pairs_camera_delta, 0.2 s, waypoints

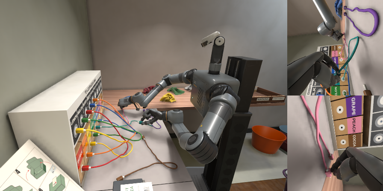R -194 106 1322, -32 45 83, -94 -10 -31, 0, tips 12 44 121, 23 43 122, 6 44 71, -13 41 63. L -7 168 966, -86 50 -12, 43 58 -69, 1, tips 16 -34 123, 25 -60 124, 6 -45 64, -14 -43 56. Base. Camera 567, 1 -94 -33

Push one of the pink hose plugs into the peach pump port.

R: position x=+0 y=+1 z=+1 rotation rx=-0.1 ry=+0.1 rz=-0.3 thumb thumb_x=+0 thumb_y=-6 thumb_z=+1 index index_x=+1 index_y=+10 index_z=+4 middle middle_x=+0 middle_y=+0 middle_z=+1 ring ring_x=+0 ring_y=+0 ring_z=+1 | L: position x=-1 y=+0 z=+1 rotation rx=+0.0 ry=+0.0 rz=-0.1 grip=-1 thumb thumb_x=+5 thumb_y=-17 thumb_z=-5 index index_x=-2 index_y=+17 index_z=-7 middle middle_x=+0 middle_y=+0 middle_z=+0 ring ring_x=+0 ring_y=+0 ring_z=+0 | base forward=+0 left=+0 turn_left=+0.0
